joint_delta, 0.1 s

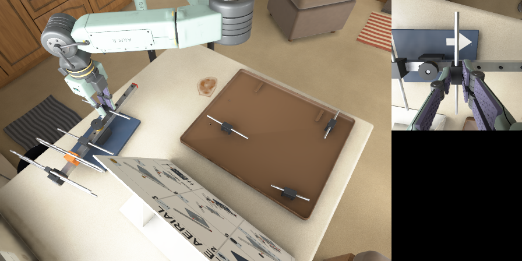R joints -12 98 87 115 81 89 27, 533 -320 106, 0 0 -100, -76 65 0, 17. Torso joints 617. Base. Camera 1043 -150 671, -53 10 -84, 26 97 -4

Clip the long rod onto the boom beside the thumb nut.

R500498503501503498500490 B500500500
